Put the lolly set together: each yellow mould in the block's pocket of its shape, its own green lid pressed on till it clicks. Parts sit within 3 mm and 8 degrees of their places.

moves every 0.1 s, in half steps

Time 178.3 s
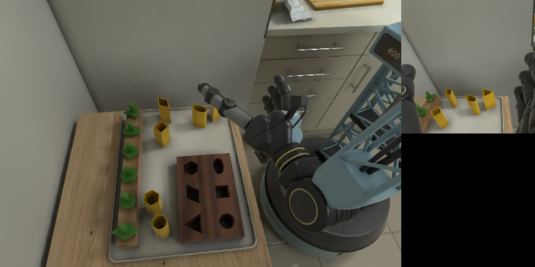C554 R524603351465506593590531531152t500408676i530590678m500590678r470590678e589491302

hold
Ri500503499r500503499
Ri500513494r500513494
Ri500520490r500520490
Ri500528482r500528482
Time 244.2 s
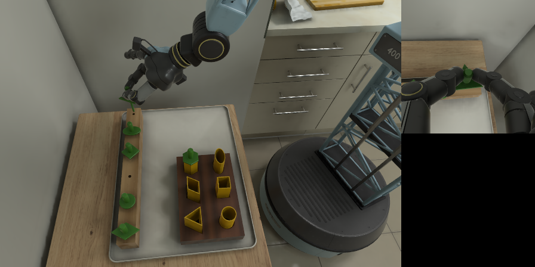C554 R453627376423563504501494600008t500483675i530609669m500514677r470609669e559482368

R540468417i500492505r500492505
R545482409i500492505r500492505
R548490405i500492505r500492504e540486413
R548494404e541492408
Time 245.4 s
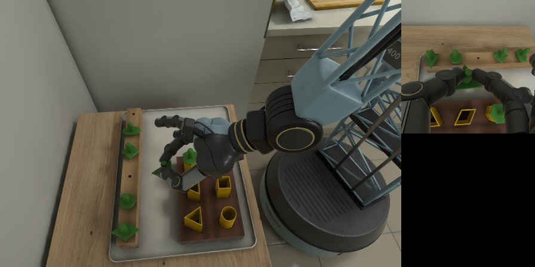C554 R484623313423564505502494600008t500483675i530596676m500514677r470594676e589476320

R546500406e559510434
R540500423e550510445
R528500443
R514500469
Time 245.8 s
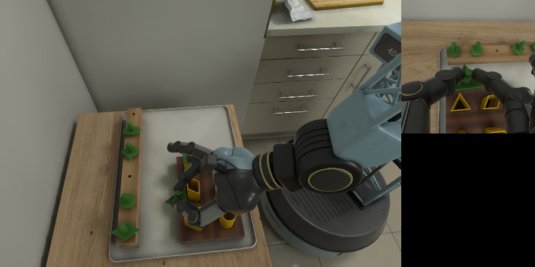C554 R491623298423564505502494600008t500483675i530596676m500514677r470594676e599478308

hold
hold
hold
R525504497500504500500
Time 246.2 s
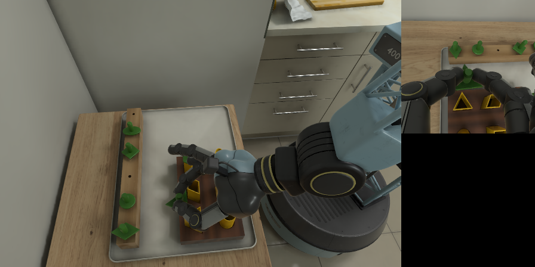C554 R492623298423563506502494600008t500483675i530596676m500514677r470594676e600478307

R545514496501508502500
R545542494499508503500
R529570498
R511576500500502500500
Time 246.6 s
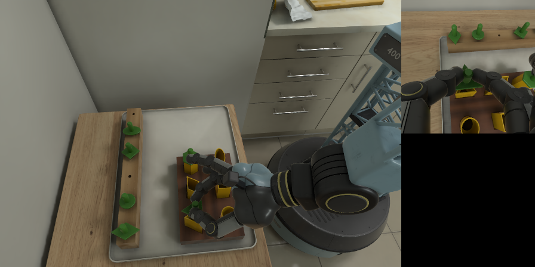C554 R500634297423563509507494600008t500483675i530596676m500514677r470594676e601483302

R504562500
R502542499
R500530500
R500524500e493520488
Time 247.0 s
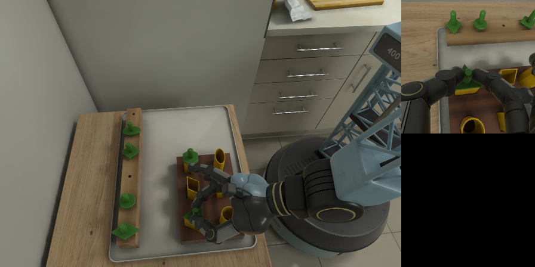C554 R500643297423563509507494600008t500483675i530596676m500514677r470594676e596491298

R500522500
R502514499
hold
hold
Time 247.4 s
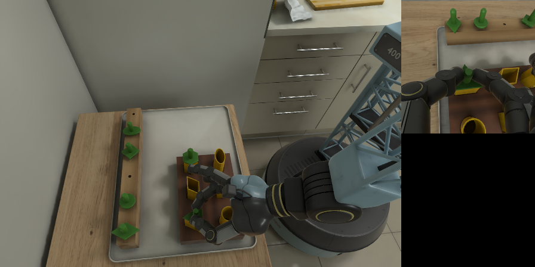C554 R500644297422562509507495600008t500483674i530596676m500514677r470594676e595493296

R500504500t500509497m500485494
R501500502t500499500m500499500
R501500502m500501500
hold
Rt500500499
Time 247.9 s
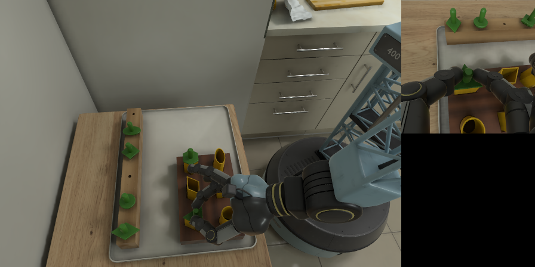C554 R500644297423563509507494600012t500481675i530596676m500516678r470594676e596492297

Rt500499500i500502499m500501500r500502499
Rt500495500i500504498m500505500r500504498
Rt500493501i500516491m500507500r500514493
Rt500493501i500517490r500522488
R500484500t500496501i500516490r500520488
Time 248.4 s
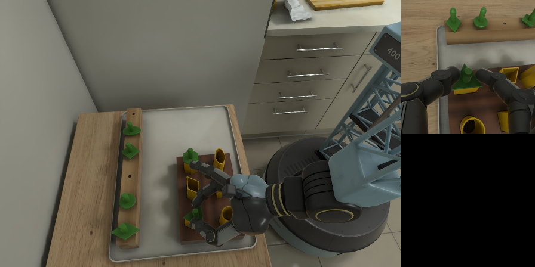C554 R500644297423563509507494600023t500476675i530608670m500522678r470607670e595492297

R500456500t500495500i500513490m500505500r500515489
R489444498500494500500t500496500i500511491r500509493
R468454499500480500500i500508493r500506495
R451476499500468500500r500504497
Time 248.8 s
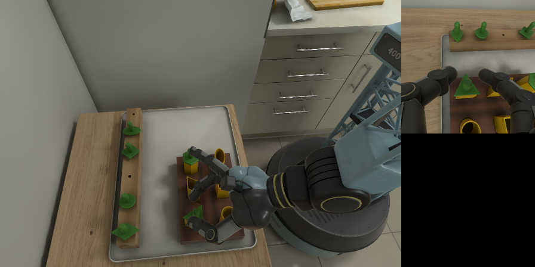C554 R497635296422563504500494600032t500471676i530622659m500526678r470623659e596485303

R444490499500464500500
R445498497500462500500i500501499r500501499
R447502494499460498500i500501499
R445502495497462499500
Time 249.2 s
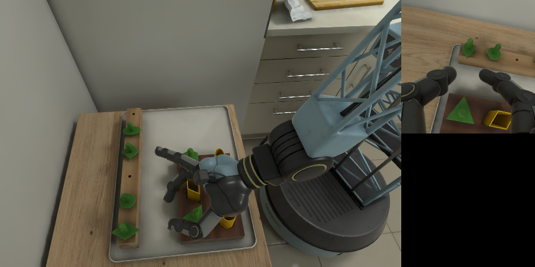C554 R486634295424563484474493596033t500470676i530624657m500527678r470624657e582483318

R445500497497462499500
R447502496497462499500e429508590
R447502496497462499500
R449502495497464499500
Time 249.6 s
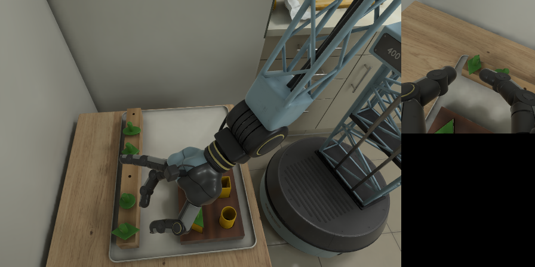C554 R474634294431563465450493586033t500470676i530625657m500527678r470624657e568485335

R450504497497466499500
R450506497497466499500
R452514496498466501500
R452522498498466501500e434554603
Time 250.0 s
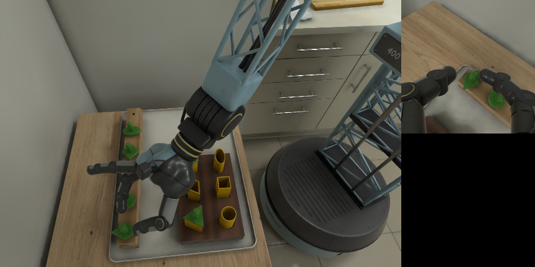C554 R464636292441563450431493572033t500470676i530625657m500527678r470625657e555491354

R461532497497472499500e441560588
R470542500497480499500
R485536499
R496518500
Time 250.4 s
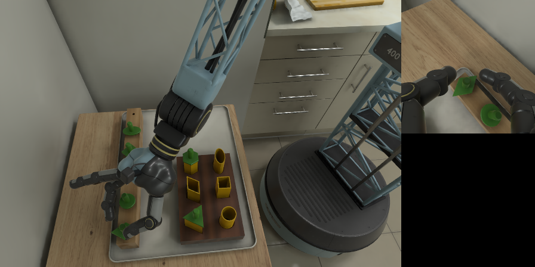C554 R458643292450563441421493561033t500470676i530625657m500527678r470625657e546502367

hold
hold
R501504502m500501500
R503520501500498500500t500503500m500497500
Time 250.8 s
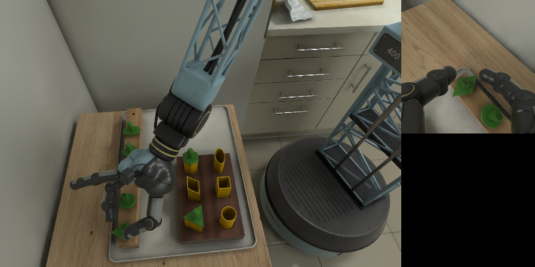C554 R458644292450563441421494561033t500470676i530625657m500527678r470625657e545502367

R504536500t500504500m500496500
R503538501t500504500
R500528500t500504500m500496500
R500514500t500504500m500496500
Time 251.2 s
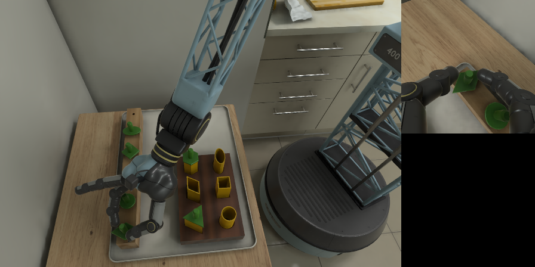C554 R458651292450563440420494560025t500474676i530625657m500523678r470625657e543508367

Rt500504500m500496500
Rt500504500m500496500
Rt500504500m500496500
Rt500504500m500496500
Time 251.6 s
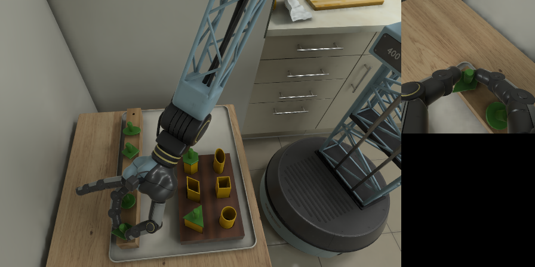C554 R458651292450563440420494560017t500479675i530625657m500519678r470625657e543508366

Rt500504500m500496500
Rt500504500m500496500
Rt500499500m500499500
R500494500t500506497i500497503m500489495r500497503
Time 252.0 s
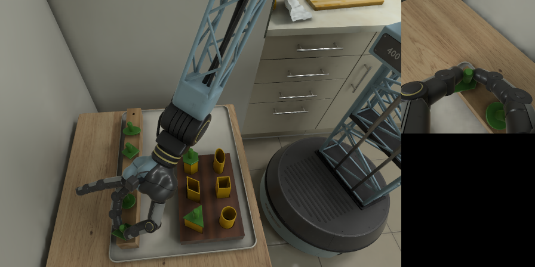C554 R458651292450563440420494560012t500481676i530625657m500517678r470625657e543508366

R500472500t500514494i500493506m500477489r500493506
R500446500t500520491i500493506m500470485r500493506
R501424502i500492506m500472486r500492506e529444515
R503414503500502500500i500492506m500472486r500492506
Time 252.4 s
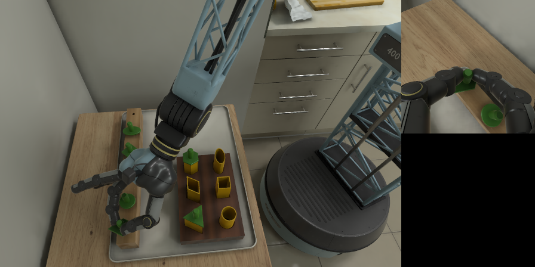C554 R458641292450563441420494560008t500483675i530618663m500514677r470618663e546501368

R514416508500512500500i500492506r500492506
R525426516499522498500i500492505r500492505
R535448521500528500500i500492505r500492505
R538470529500534500500i500492505r500492505
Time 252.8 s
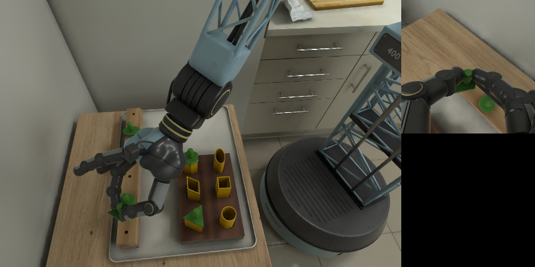C554 R463626295443563447429494570008t500483675i530608669m500514677r470608670e558485362

R539486530502538499500i500492505r500492505
R539492530502538499500i500492505r500493504
R539498530503538501500
R540500532503540501500
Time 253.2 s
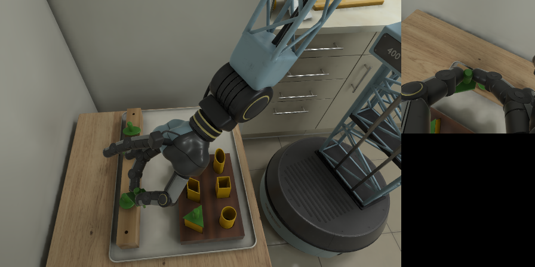C554 R471624302431563464450495587008t500483675i530599675m500514677r470600675e570477346

R541500532503542501500e565490404
R541500532503542501500e565494406
R541502532503542501500e564500408
R540502532502542499500e566504412
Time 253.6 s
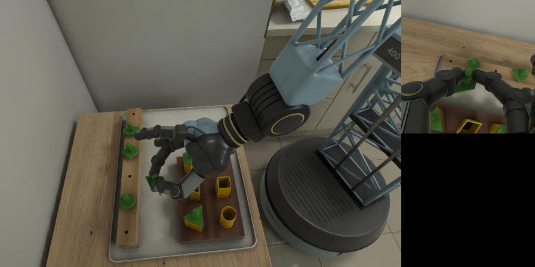C554 R480623309424563486478495597008t500483675i530598676m500514677r470599675e583475328

R541502532502542499500
R539500530503540501500
R533502526503534501500
R527502520503528501500
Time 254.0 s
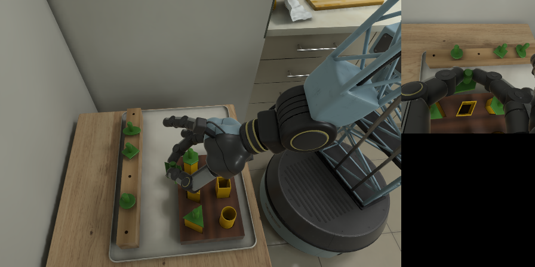C554 R488623316423563506504495600008t500483675i530598676m500514677r470599675e595476314

R515502512502518499500
hold
hold
hold
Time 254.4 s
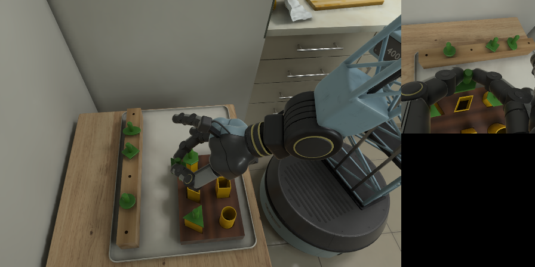C554 R489623318424563513512494599008t500483675i530598676m500514677r470599675e598478309

R525506499499506503500
R547516500495510504500
R544544499495508504500
R528570500497506503500e472548465
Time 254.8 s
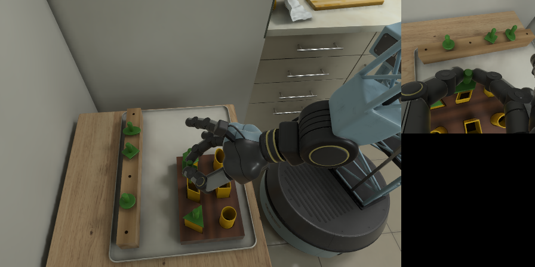C554 R497627317423562515517497599008t500483675i530598676m500514677r470599675e599480307

R511576500e466556466
R504562500e468548476
R501544502e476534486
R498530501e482522492
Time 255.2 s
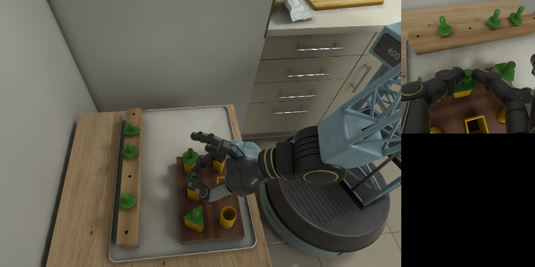C554 R498641318423561516518498598008t500483675i530598676m500514677r470599675e593490301

R502524499e487518494
R503520501e489516493
R501514502e492510496
Re495508498
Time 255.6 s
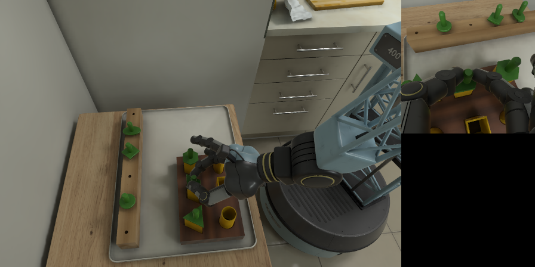C554 R498644317422561515518498598008t500483674i530598676m500514677r470599675e591493300

hold
hold
R501506502t500514494m500478490r500499500
R501500502t500505498m500492497
Rt500499500m500500501r500501500
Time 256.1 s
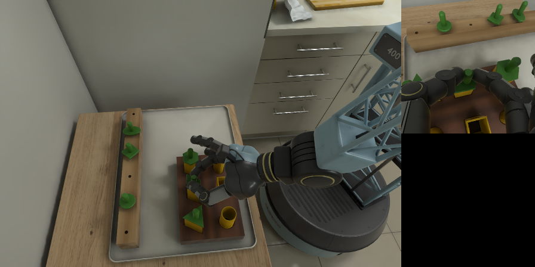C554 R498644317423561515518498598008t500483675i530598676m500514677r470598675e591492300

Rm500501500r500501500
Rt500499500
Rm500500499
Rt500497500m500502499
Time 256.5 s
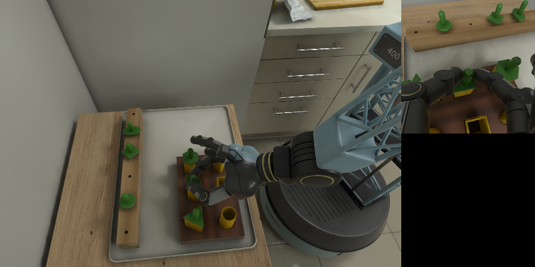C554 R498644317423562515518498598012t500481675i530598676m500517677r470599675e591493300

Rt500495500m500504500
Rt500498500m500501500
R500480500t500497500i500508496m500504500r500507496
R500450500t500494501i500515491m500507501r500514491
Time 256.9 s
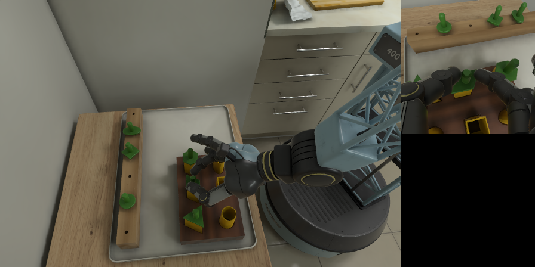C554 R498641317423562516518498598019t500477675i530602674m500520677r470602674e592491300

R484442497500490500500i500518488m500508501r500515491
R462458495502474499500t500495501r500514490
R442480494502466499500t500497500i500511492r500513490
R437492491500462500500t500498500i500509492
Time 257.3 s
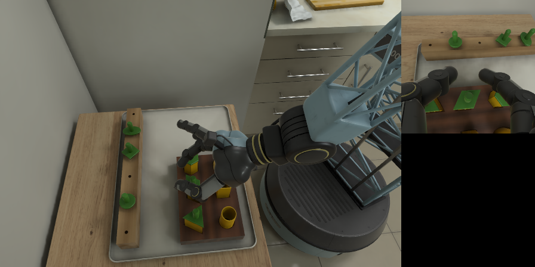C554 R489634316421562502500496600031t500472676i530619662m500527678r470619662e589483311

R437498491500460500500i500507494r500507494
R437502491499460498500
R435502490499458498500r500502498e432504582
R435502492500458500500i500501499e433508584
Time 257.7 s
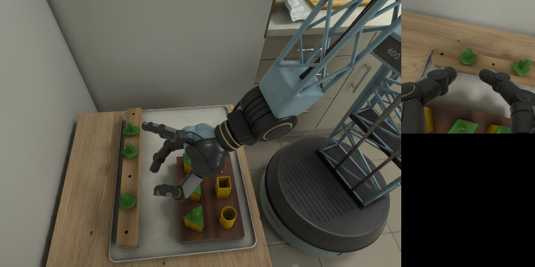C554 R476634313424562481471495596032t500471676i530624657m500527678r470624657e575483326

R437502491502460499500
R435504492501460497500
R437512491499460498500
R438524493499460498500
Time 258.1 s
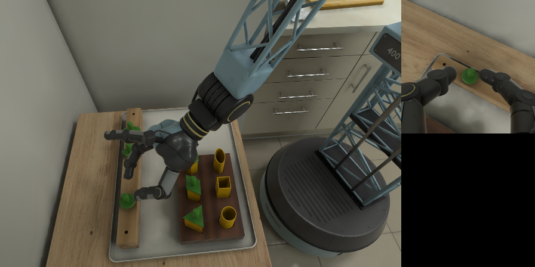C554 R463636311433564462446493584032t500471676i530624657m500527678r470625657e562487344

R449536495499466498500
R465546498499478498500e447550554
R482538498498488501500e466540523
R495518498498494501500e484520510
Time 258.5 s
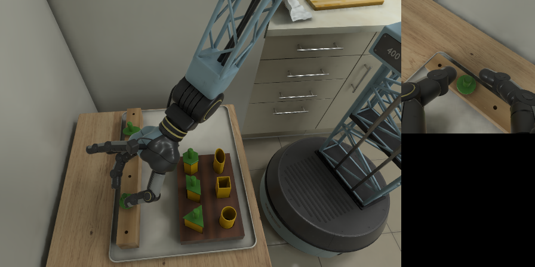C554 R456644310439564453435493575032t500471676i530624657m500527678r470625657e551496356

hold
hold
hold
hold
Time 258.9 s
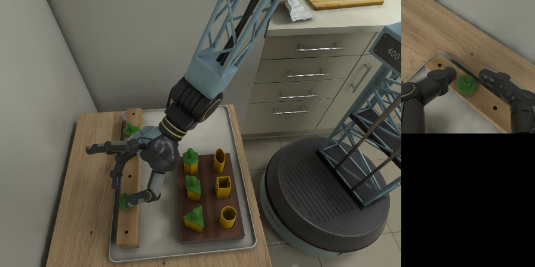C554 R457644310440564452434494575032t500471676i530624657m500527678r470625657e551497356

R500518500t500502500m500498500
R500536500t500505500m500495500
R500540500
R500526500t500504500m500495500
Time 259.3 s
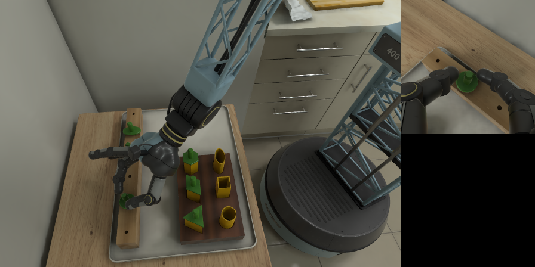C554 R457650310440564452434494575024t500475676i530624657m500523678r470625657e548501355

R501514502t500504500m500495500
Rt500504500m500495500
R500500500t500504500m500495500
Rt500504500m500495500
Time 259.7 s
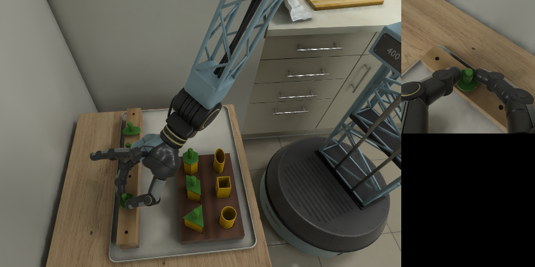C554 R457651310440564452434494575015t500479676i530624657m500517678r470625657e548503355

Rt500504500m500495500
Rt500504500m500495500
Rt500502499m500495498
Rt500510496i500495504m500483492r500495505
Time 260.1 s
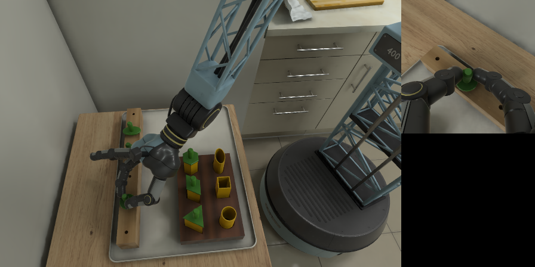C554 R457651310440564452434494575011t500481676i530624657m500515678r470625657e548503355

R500496500t500517492i500493506m500473486r500493506
R500474500t500520491i500492506m500470484r500493506
R500448500t500520491i500492506m500471485r500492506
R500424500i500492506r500492506e532444516
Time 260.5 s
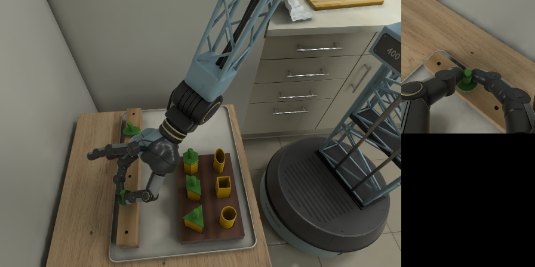C554 R457644310439564452434494575008t500482675i530615664m500513677r470616664e550498356

R502414499i500492505r500492506e539436518
R509410497i500492505r500492505e544434520
R519412495i500492505r500492505e547434519
R540422492i500492505r500493505e555434510
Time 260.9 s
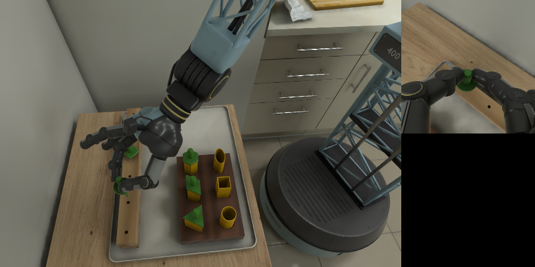C554 R459625309439564452435494575008t500482675i530606670m500513677r470606671e559484360

R560432484i500492504r500492504e561436497
R581450477i500492504r500495503e563442481
R592466472i500493504r500500499e562448471
R598482472i500495503r500498501e559458463
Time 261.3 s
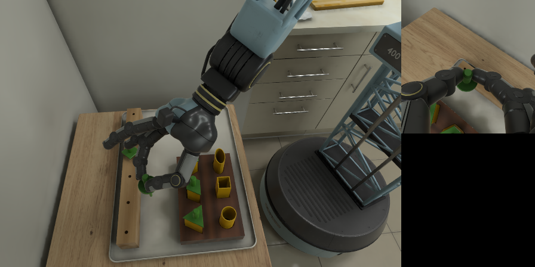C554 R477615305439564452434494575008t500482675i530597675m500513677r470602673e573471356

R602492471
R605502472500502500500
R605508472
R601518473
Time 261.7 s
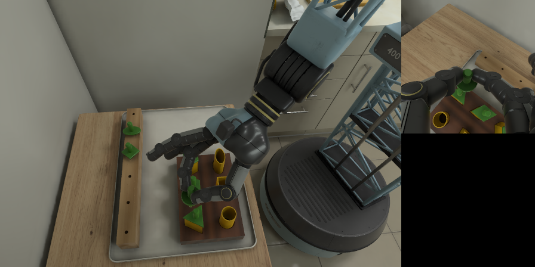C554 R500615298439563453435494576008t500482675i530595676m500513677r470599675e584465348

R593528474
R568538481
R541542489e494522460
R516528496501500497500
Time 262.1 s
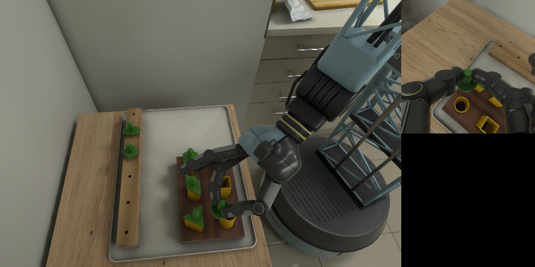C554 R512623295439564453435494576008t500482675i530595676m500513677r470598675e586467339

R506510498
hold
hold
R517504513
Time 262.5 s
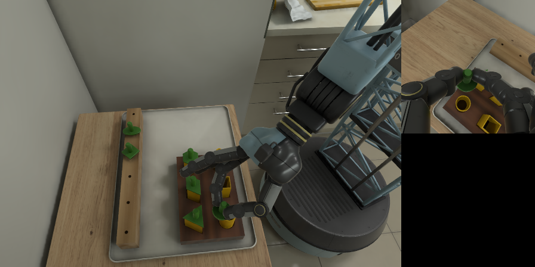C554 R513624295439564453435494576008t500482675i530595676m500513677r470598675e586468338

R538514527498498501500
R536542527
R521572518497498499500
R508578505
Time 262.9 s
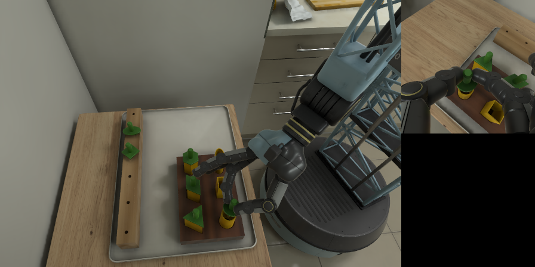C554 R519635300440564452434495575008t500482675i530595676m500513677r470598675e580474336

R505564502
R503544501e471542472
R501530502
R500524500
